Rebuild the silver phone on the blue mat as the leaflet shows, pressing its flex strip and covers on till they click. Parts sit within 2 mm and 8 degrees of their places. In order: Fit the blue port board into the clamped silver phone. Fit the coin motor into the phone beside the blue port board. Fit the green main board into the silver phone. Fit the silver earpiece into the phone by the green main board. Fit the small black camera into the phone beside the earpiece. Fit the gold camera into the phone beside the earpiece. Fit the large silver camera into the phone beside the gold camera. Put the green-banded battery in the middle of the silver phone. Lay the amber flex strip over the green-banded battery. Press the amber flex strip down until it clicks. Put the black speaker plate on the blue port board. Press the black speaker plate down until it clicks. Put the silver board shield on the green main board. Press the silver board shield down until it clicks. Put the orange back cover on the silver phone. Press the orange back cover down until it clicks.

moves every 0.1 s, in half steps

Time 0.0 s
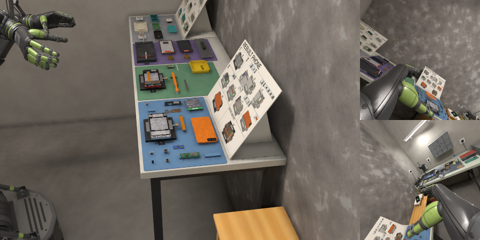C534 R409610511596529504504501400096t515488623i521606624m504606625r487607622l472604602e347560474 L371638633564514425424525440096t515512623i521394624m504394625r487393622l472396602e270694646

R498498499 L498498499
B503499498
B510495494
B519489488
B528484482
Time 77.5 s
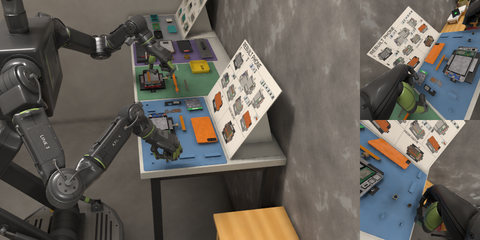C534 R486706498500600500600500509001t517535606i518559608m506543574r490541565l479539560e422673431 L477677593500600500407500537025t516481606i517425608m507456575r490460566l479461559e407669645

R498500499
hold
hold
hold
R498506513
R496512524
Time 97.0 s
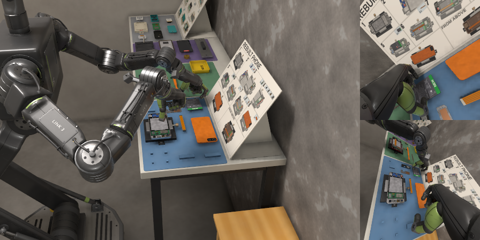C534 R487676520502600499546500589024t517519607i517574608m506543574r490541566l478540559e441655436 L509704592501600500402501482036t515488612i515419612m507456575r490460566l479461559e420676625

R504500469502534501500e484492477 L497500501
R506500470502536501500
R504502472501534503500
R503502473501532503500
R502500479499526502500
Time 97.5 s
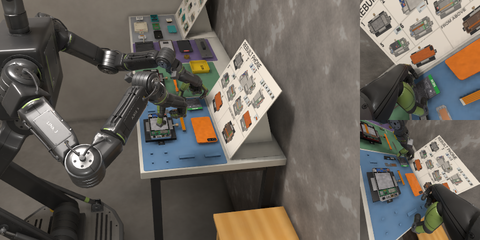C534 R488677511500600500572500569024t517519607i517574608m506543574r490541566l478540559e437654431 L509705592501600500402501482036t515488612i515419612m507456575r490460566l479461559e420676625

R500498486499518502500
R500498493500510500500
R499498497
hold
hold
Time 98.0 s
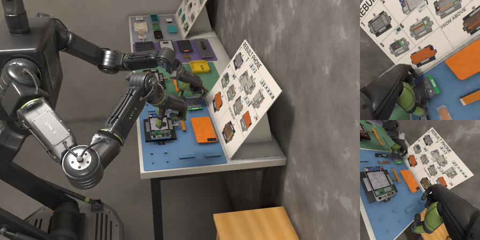C534 R489677509499600500578500562024t517519607i517574608m506543574r490541566l478540559e436654430 L509705592501600500402501482036t515488612i515419612m507456575r490460566l479461559e420676625

L499512502500498500500
L500526500
L498526499
L498518499
L497510501
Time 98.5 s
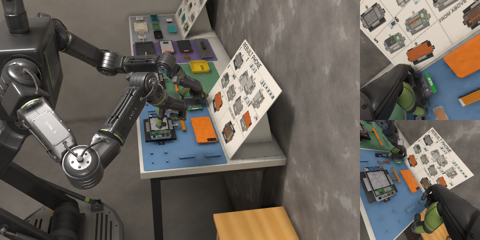C534 R489677509499600500578501562024t517519607i517574608m506543574r490541566l478540559e436654430 L509710592501600500402501481036t515488612i515418612m507456575r490460566l479461559e419678624

L497504501
hold
hold
Lt500499500i501505496
Li501505495
Li500501500
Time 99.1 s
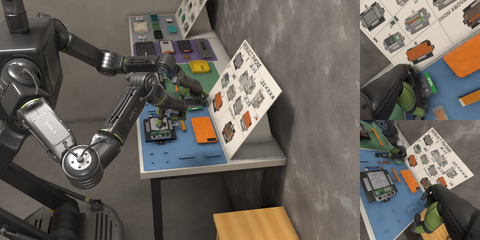C534 R489677509499600500578501562024t517519607i517574608m506543574r490541566l478540559e436654430 L509710592501600500402501481036t516489612i516419609m507456575r490460566l479461559e419678624

Lt500495499i500503502m500500499r500500499l500500499
Lt500493499i500505502m500500497r500500497l500500498
Lt500493499i500507500l501500497
Lt500493499i501508499m500500497r500500497
Lt500492499i501509498m500500497r500500497l501499497
Lm500500497
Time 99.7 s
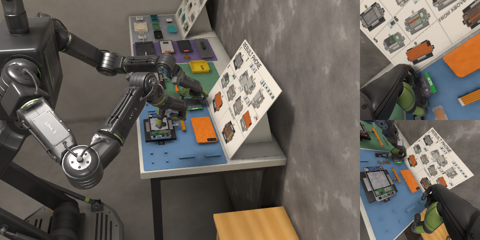C534 R489677509499600500578501562024t517519607i517574608m506543574r490541566l478540559e436654430 L509710592501600500402501481035t515487611i515418612m507456571r490460562l479461556e419678624

Lm500500497r500500497l500500498
L499494502m500500497r500500497l500500498
L497486501
L491470492m500500497r500499498l500499498
L483456482e509486504
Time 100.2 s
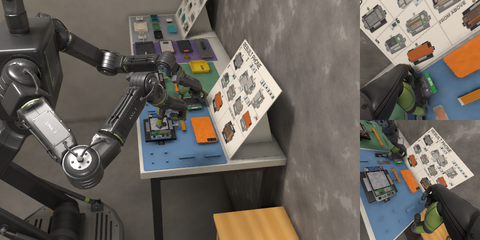C534 R489677509499600500578501562024t517519607i517574608m506543574r490541566l478540559e436654430 L508708592501600500402501481035t515487611i515419612m507456566r490460558l479460553e419678625

L472444467500502500500m500500497r500499498l500499498
L459444453
L447464438
L438486430500502500500m500499499r499498499l500499499
L436496426500504500500
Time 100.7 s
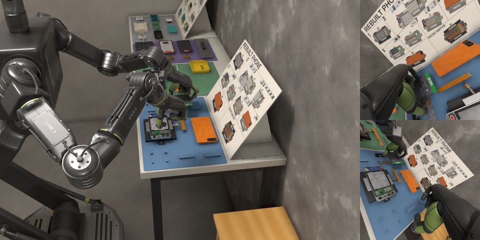C534 R489677509499600500578501562024t517519607i517574608m506543574r490541566l478540559e436654430 L497697577501600501402501483035t515487611i515419612m507456563r490459556l478459551e420678622

L438498427
L438500427499504502500
L438500427
L440504431
L447512438500502500500e502506475
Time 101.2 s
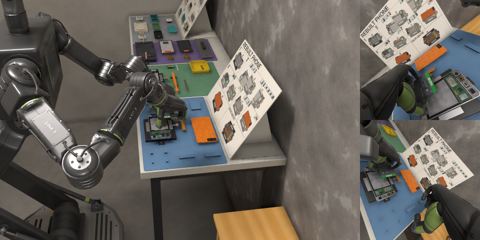C534 R489677509499600500578501562024t517519607i517574608m506543574r490541566l478540559e436654430 L480698557501600500401501485036t515487611i515419612m507455563r490458556l478458550e418684612

L464526460e506496499
L484532484e498500506
L492524497
L497510501
hold
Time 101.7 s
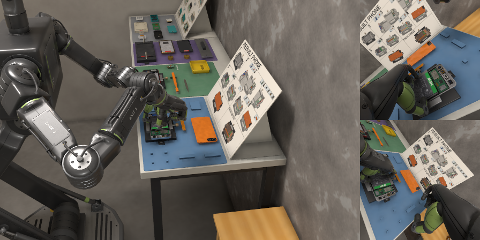C534 R489677509499600500578501562024t517519607i517574608m506543574r490541566l478540559e436654430 L475704551501600500401501486036t515487611i515419612m507455563r490457556l478458550e418685612

hold
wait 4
L498496503
hold
hold
hold
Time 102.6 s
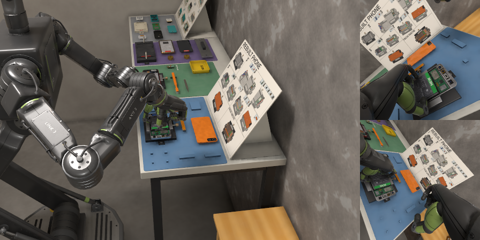C534 R489677509499600500578501562024t517519607i517574608m506543574r490541566l478540559e436654430 L475704552501600500401501486036t515487611i515419612m507455563r490457556l478458550e418685612

L497502505
L496504507500502500500
L498502506
L501502503
L497502501
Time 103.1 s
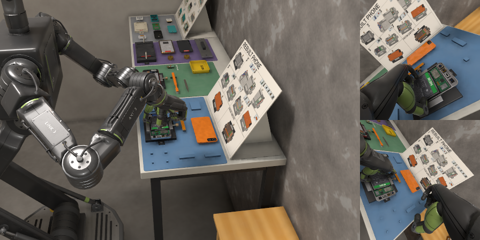C534 R489677509499600500578501562024t517519607i517574608m506543574r490541566l478540559e436654430 L475705552501600500401501487036t515487611i515419612m507455563r490457556l478458550e417685613

L494500498
L494500498
L496500499
L498500499
L501500498
hold
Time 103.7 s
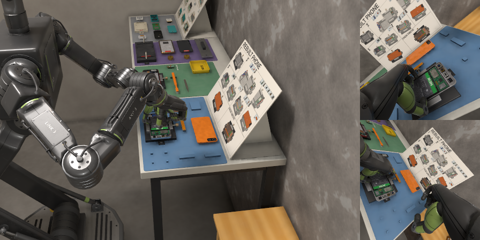C534 R489677509499600500578501562024t517519607i517574608m506543574r490541566l478540559e436654430 L475706552500600500401500487036t515487611i515419612m507455563r490457556l478458550e417685612

L502500501
L499500502
L496500502
hold
hold
L496500502
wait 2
L496502502t500496499i500504499
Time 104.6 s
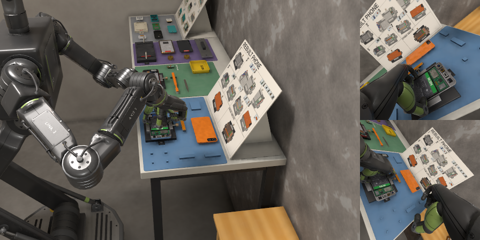C534 R489677509499600500578501562024t517519607i517574608m506543574r490541566l478540559e436654430 L475706552500600500401500487036t515487611i515418612m507455563r490457556l478458550e417685612

Lt500501500i500501500
Lt500502503i500498503
hold
hold
Lt499503502
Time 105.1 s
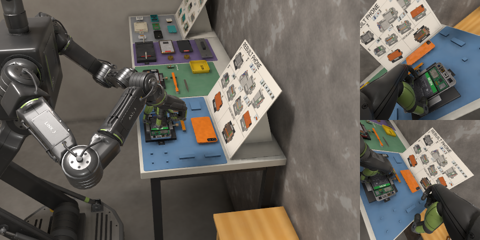C534 R489677509500600500578500562024t517519607i517574608m506543574r490541566l478540559e436654430 L475706552501600500401501487035t515486613i515418614m507455563r490457556l478458550e417685612

L498500503
L498492503t499504502i500498501
L504480508t501491494i502511494m500501511r500502510l501503509
L518466519500498500500t502490493i502512493
L537468539500496500500t502490493
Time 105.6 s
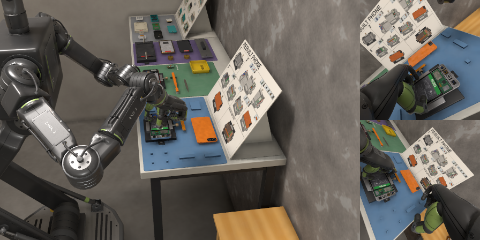C534 R489677509499600500578501562024t517519607i517574608m506543574r490541566l478540559e436654430 L477702554500600500401500486025t516481610i517426610m507457571r490460563l479461557e419683613

L555484558500496500500t501495497i501507498
L565496568498496499500t501492499i500505500
L567504569499494497500i500505500e507478533
L556514557t500493500i500505500
L534526535500498500500t499504499i500502499
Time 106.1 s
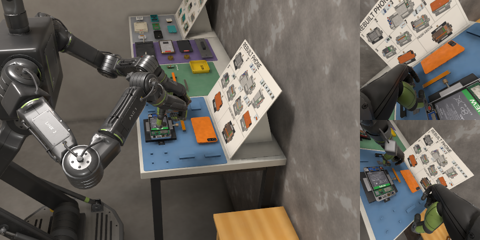C534 R489677509499600500578501562024t517519607i517574608m506543574r490541566l478540559e436654430 L493702570500600500402500482011t517471607i517434608m507456574r490459566l479461559e421678620

L517528518t500502499i501504498m500500498r500500498l500499499
L504516508t501500500i500502500m500500501r500501500l500499500
Lt501498500r500500501l500500501
Lt500496500r500500501l500500501
L499498502t500499499i501502499m499500500
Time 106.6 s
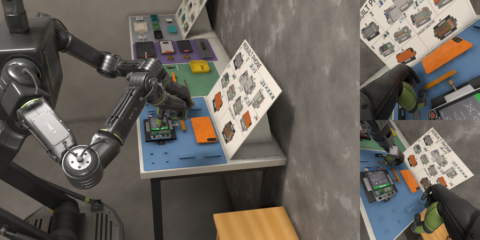C534 R489677509500600500578500562024t517519607i517574608m506543574r490541566l478540559e436654430 L496706572500600500402500482009t518470606i518437608m507456575r490460566l478461560e420679621

Lt500498500i500501500
Lt500499500i500502499m500500499l501500499
L497498501t500496499i500504499m500500497r500500497l501500498
Lt500499500i500499500m500500501r501500500l501500500
Lm500500501r500500501
L499500502
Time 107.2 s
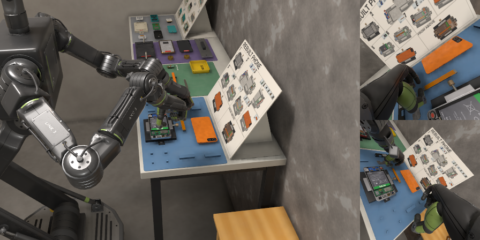C534 R489677509499600500578501562024t517519607i517574608m506543574r490541566l478540559e436654430 L496706572500600500402500482006t518468606i518438607m506457574r490460565l479461559e420679621

L499512502
L498522499
L498522499
L497516501
L497510501
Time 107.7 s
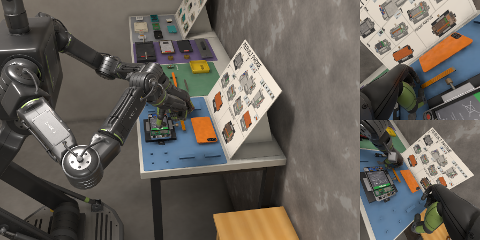C534 R489677509499600500578501562024t517519607i517574608m506543574r490541566l478540559e436654430 L496711572500600500402500482007t518468606i518437607m506456574r490460566l479461560e418680621

hold
L499500502
Lt500495500i500505500
hold
hold
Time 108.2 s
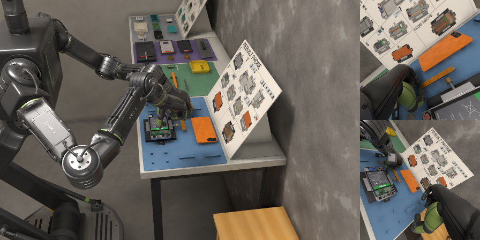C534 R489677509499600500578501562024t517519607i517574608m506543574r490541566l478540559e436654430 L496712572500600500402500482002t518465606i518440608m506456574r490460566l479461560e418681621

Li501505500
Lt500502499i500501499
Lt500500498i501503498m500500498r500500498l500500498
Lt501496497i501505497m500500497r500500497
Lm500500497l500500497
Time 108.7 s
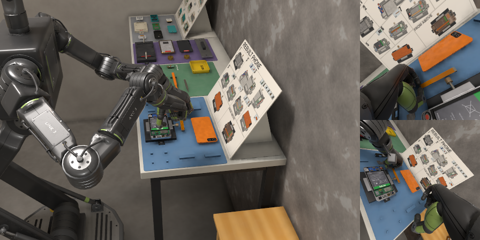C534 R489677509499600500578501562024t517519607i517574608m506543574r490541566l478540559e436654430 L496712572500600500402500482001t518466605i519442607m506456573r490460565l479461558e418681621

Lt501494498i501506498m500500497r500500497
Lm500500497r500500497l501500498
Li501506497m500500497l501499498
Lt500493497m500500497r500500497l501499498
Lm500500497l500500498
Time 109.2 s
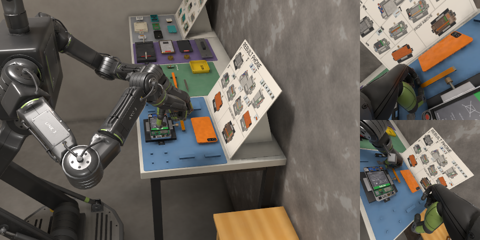C534 R489677509499600500578501562024t517519607i517574608m506543574r490541566l478540559e436654430 L496712572500600500402500482001t518465606i519443608m506456568r490460561l479460555e418681621

L497496501
L497492501m500500497r500499497l500500498
L497486501
L493474500
L485460497m500499498r500499498l500499498
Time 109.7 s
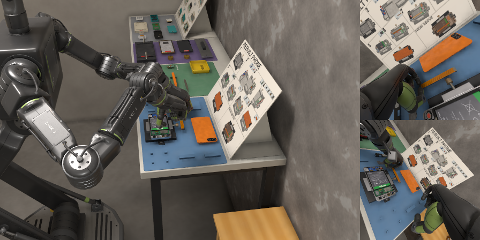C534 R489677509499600500578501562024t517519607i517574608m506543574r490541566l478540559e436654430 L495709572500600500402500482001t518465606i519443608m506456564r490459557l479460552e419680621

L468448493
L452446489
L433466484r499498499l500499500
L420490480500500500500e480514508
L420504480
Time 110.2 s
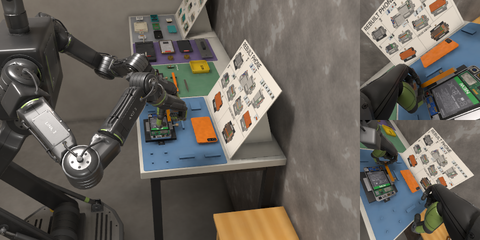C534 R489677509499600500578501562024t517519607i517574608m506543574r490541566l478540559e436654430 L481699568501600500402501482002t518465606i519443608m506455563r490457556l478458551e416681622

L429510484
L452522489
L479530496
L494524498
L499510502
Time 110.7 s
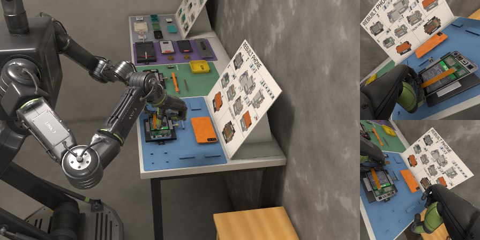C534 R489677509499600500578501562024t517519607i517574608m506543574r490541566l478540559e436654430 L470705565500600500402500482002t518465606i519443608m506455563r489457556l478458551e411685623

hold
hold
L497498501
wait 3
L499502502500496500500
L498504503500492500500
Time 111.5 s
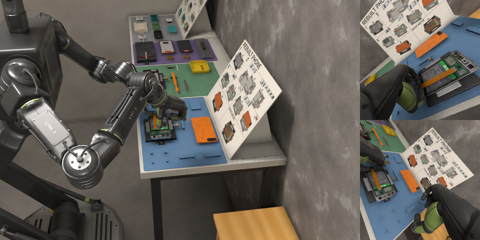C534 R489677509499600500578501562024t517519607i517574608m506543574r490541566l478540559e436654430 L471706565500600500402500481002t518465606i519443608m506455563r489457556l478458551e410686623

L496504502
L497504501t501495498i501505497
Lt500498499i500502499
Lt500501500i500499500
Lt500504500i500496500
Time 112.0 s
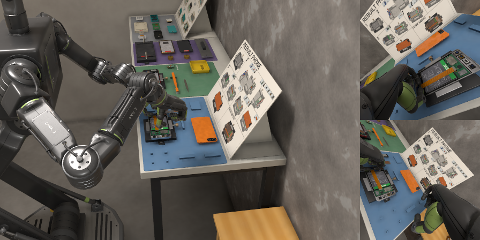C534 R489677509499600500578501562024t517519607i517574608m506543574r490541566l478540559e436654430 L470707565500600500402500478002t518466606i519443608m506455563r489457556l478458551e410686622

Lt500505501
Lt500503500i499495500m500501503r500502502l500501502
Lm500501507r500501504l500501503
Lm500502508r500502507l501502505
Lt500499500m500501507l501501503
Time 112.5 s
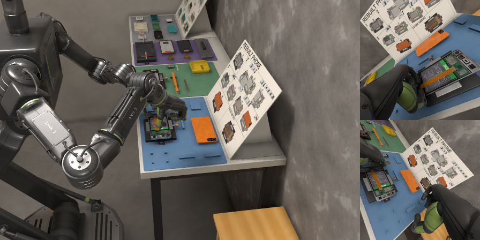C534 R489677509499600500578501562024t517519607i517574608m506543574r490541566l478540559e436654430 L470707565500600500402500478008t518469606i518437608m506457569r490458560l478459554e410686622

Lm500500505r500500504
Lr500500502l501501503
Lm500499502r500500502
Lr500500502
L499496502r500500502l500500502
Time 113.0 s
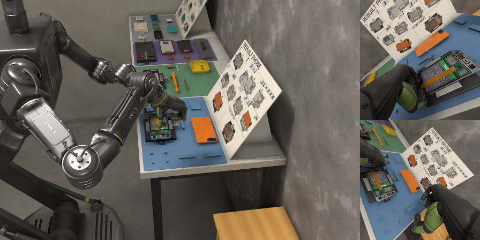C534 R489677509499600500578501562024t517519607i517574608m506543574r490541566l478540559e436654430 L470707565500600500402500478007t518469606i518437608m506457574r490459565l479461558e410686622

L499490502
L499484497t500495500i501505500r500501501
L501490477500504500500
L503496456500508500500i500505500
L506500448500510500500i500505500
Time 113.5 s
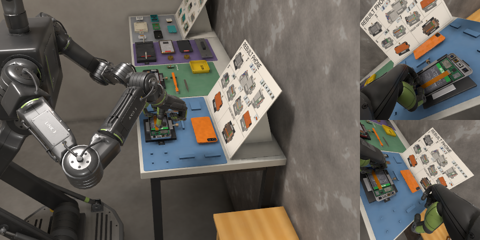C534 R489677509499600500578501562024t517519607i517574608m506543574r490541566l478540559e436654430 L471705560500600500402500481000t518464606i519441608m506456574r490460566l478461560e413686618

L506500451498510499500i500505500
L502500468t500499500i501505500e514496483
L499498487500504500500t500498500i501505500
L498502499t500497500
L499506502t500496500
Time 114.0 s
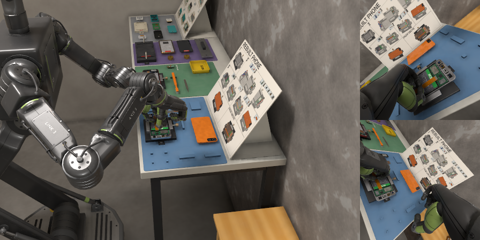C534 R489677509499600500578501562024t517519607i517574608m506543574r490541566l478540559e436654430 L472706553500600500401500487000t518462607i519448608m506456574r490460566l478461560e416686614

L499506502t500496500
Lt500500499i500501499
L497502501t500498498i500503498m500500499r500500498l501500499
Lt501496497i501505497m500500497r500500497l501500497
Lt501493496i501506496
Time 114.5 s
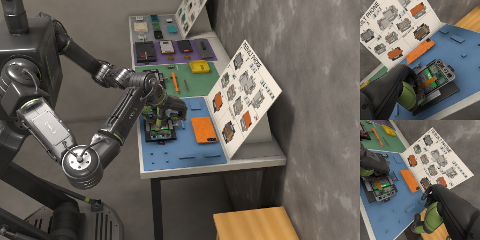C534 R489677509499600500578500562024t517519607i517574608m506543574r490541566l478540559e436654430 L472707553500600500401500487000t518461606i519449607m507456573r490460565l479461559e415686614

Li501506497m500500497r500500497l501500497
Lm500500497r500500497l501500497
L496504502t501494497m500500497
L496510502m500500497r500500497l500500498
L496516502m500500497r500499497l500500498
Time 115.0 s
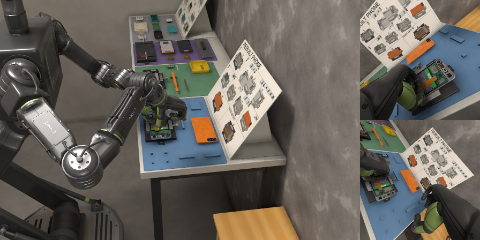C534 R489677509500600500578500562024t517519607i517574608m506543574r490541566l478540559e436654430 L472707553501600500401501487000t518460605i519450607m507456568r490460560l479461554e415686614

L496520502m500500497l500500498
L496518502502500501500m500500497r500499498l500499498
Lm500500497r500499498
L496510502m500499498l500499499
L496502502m500499498r500499499l500499499
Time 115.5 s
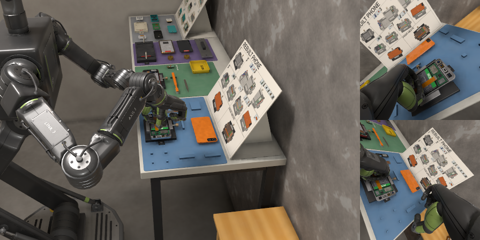C534 R489677509499600500578501562024t517519607i517574608m506543574r490541566l478540559e436654430 L473707553501600500401501487000t518460605i520450606m507456564r490459557l478460552e415686614

L496494502r500499499
L496488502l500499499
Lr499499499
L497496501r499499499
L497502501
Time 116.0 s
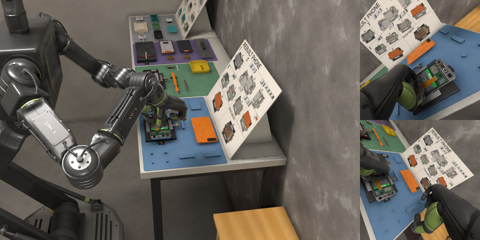C534 R489677509500600500578500562024t517519607i517574608m506543574r490541566l478540559e436654430 L472706553500600501401500487000t518460606i519450607m507455563r490457556l478458551e416686614

L499504502
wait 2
Lt501496498i501503498m500499499r500499499l500499499
Lt500499499i500501499m500500501r500500501l501500501
L497500501i500500499m500501503r500501502l501501502
L497508501m500501504r500501503l501502503
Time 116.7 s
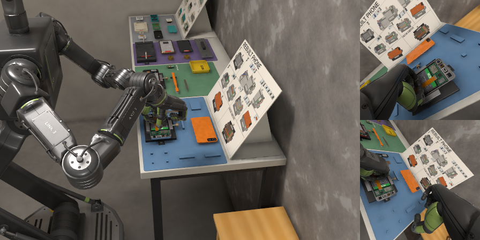C534 R489677509499600500578501562024t517519607i517574608m506543574r490541566l478540559e436654430 L472707553501600501401501487000t517461606i519449607m507456564r490458557l478459552e415686614

L499516502m500501504r500501503l501501503
L498524503t500497499i500502500
L498532503t501495498i501504499m500500501
L496532502t501494499i501505499m500499498r500499499l500499499
L496528502t501494500r500499498l500499498
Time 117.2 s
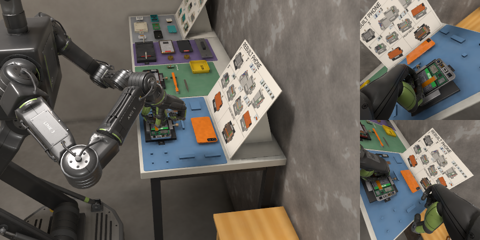C534 R488677509500600500578500562024t517519607i517574608m506543574r490541566l478540559e436654430 L473708553502600499401502486000t518461603i520450604m507456566r490458559l479459554e414687614

L497516501i500505500m500500497r500499497
L497504501m500500498l500500498
L496494502
L496488502t501494498m500499499r500499499
hold
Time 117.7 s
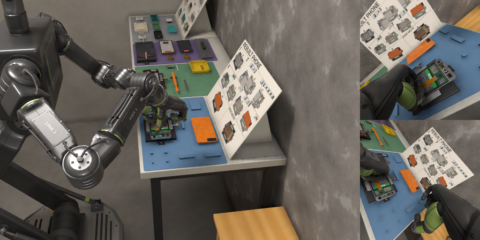C534 R489678509499600500578501562024t517519607i517574608m506543574r490541566l478540559e436654430 L473706553500600500401500487000t517460606i519450607m507455563r490457556l478459551e415686613

L497496501t501494497i501505497
L496502502l500499500
hold
L499500502
hold
Lt501496498i501503498m500500498r500500499l500500499
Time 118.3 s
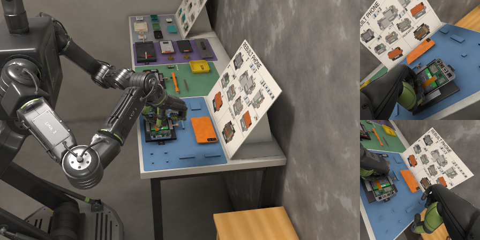C534 R489677509499600500578501562024t517519607i517574608m506543574r490541566l478540559e436654430 L472707553500600501401500487000t517460606i520450607m507455562r490457556l478458551e415686613

Lt500499499i500501499m500501500r500501500l501501500
L497500501m500501502r500501502l501501502
L499510502m500501504r500501503l501501503
L499520502m500501504r500501503l501501503
L496530502t501497499m500500503r500501502
L496540502t501495498i501504499e487506508
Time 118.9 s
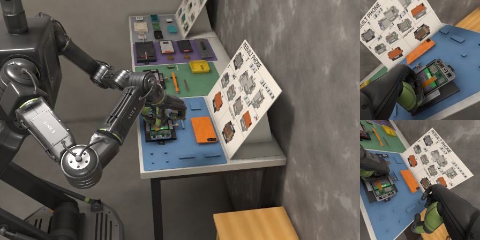C534 R488677509500600500578500562024t517519607i517574608m506543574r490541566l478540559e436654430 L473708553503600499401502487000t517461604i520450605m507456567r490458560l479460554e414687614

L496540502t501494499m500499499r500499498l500499499
L496536502t501493500i500505500m500500497l500499498
L496522502
L496506502m500500497r500499498l500499498
L496494502
